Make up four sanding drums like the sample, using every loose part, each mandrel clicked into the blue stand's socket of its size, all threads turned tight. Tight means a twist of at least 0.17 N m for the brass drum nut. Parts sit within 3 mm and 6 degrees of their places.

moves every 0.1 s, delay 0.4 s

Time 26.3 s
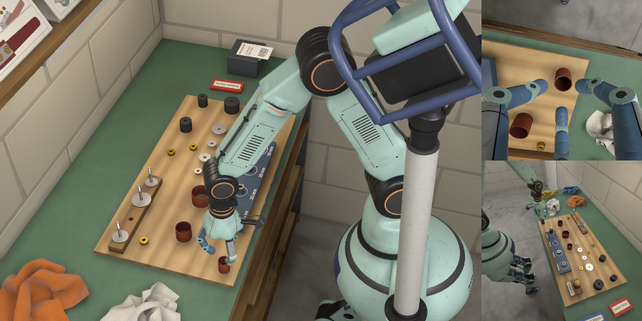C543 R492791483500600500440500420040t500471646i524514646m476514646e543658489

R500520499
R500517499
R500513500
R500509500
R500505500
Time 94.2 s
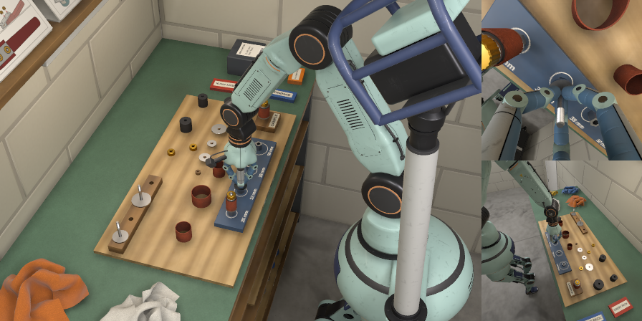C543 R503795547500600500499500600002t500490645i508504645m492504646e544662516

R500497500t500497500i503502500m497502500
Rt500496500i504503500m496503500
Rt500492500i507504501m492505500
Rt500494500i506504501m494504500
Ri505503501m496503501
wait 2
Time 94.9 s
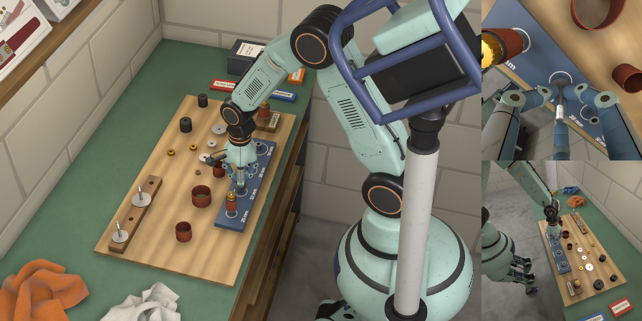C543 R503794547500600500499500600009t500486646i510506645m489506646e545661516

R500498500
R500489500
R500479500
R500471500
R496468500
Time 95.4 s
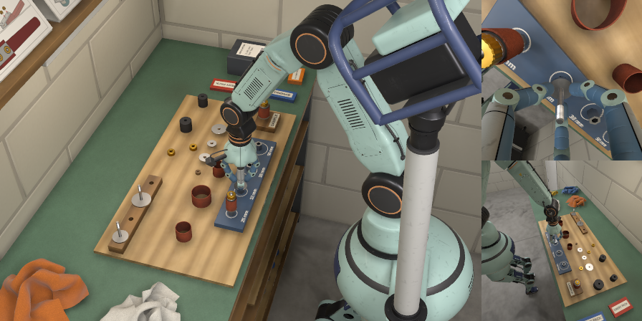C543 R503794547500600500499500600024t500480646i517510647m483510647e545661516

R479475497
R462486495
R452495494
R449500493
R449502493
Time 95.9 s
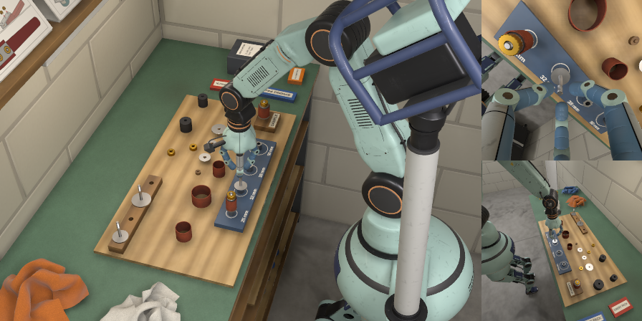C543 R502780546500600500499500600024t500480646i517510647m483510647e551656511

R449504493
R449505493
R449505493
R450504493501500501500
R450504493
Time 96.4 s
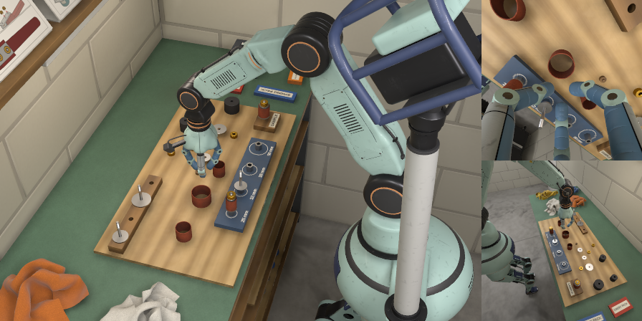C543 R475778543501600500499500600024t500480646i517510647m483510647e540663512

R454505494
R458504495
R468503496
R478502497
R489501498
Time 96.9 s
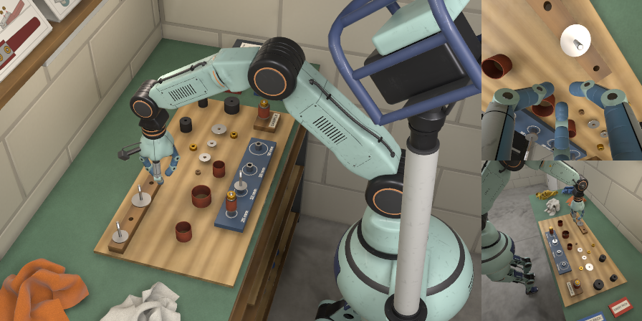C543 R448781539501600501499499600024t500480646i517510647m483510647e523678513

hold
hold
hold
R500509501
R500519501
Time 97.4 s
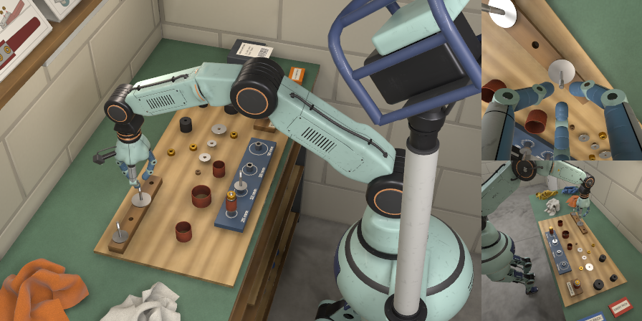C543 R435782537500600501499499600024t500480646i517510647m483510647e513690513

R500526501
R500526500
R500523500
R500518500
R500514500
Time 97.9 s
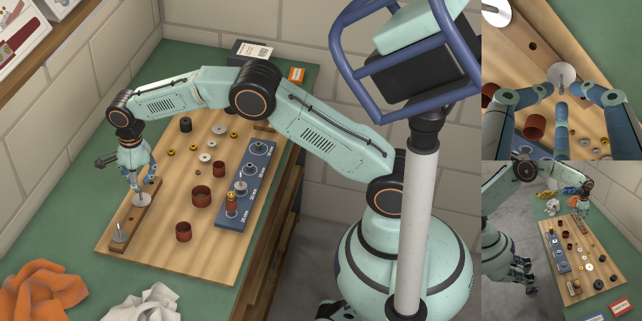C543 R435787537500600500499500600024t500480646i517510647m483510647e512692513

R500510500
hold
hold
hold
R500500499t500504501i496497500m505497500
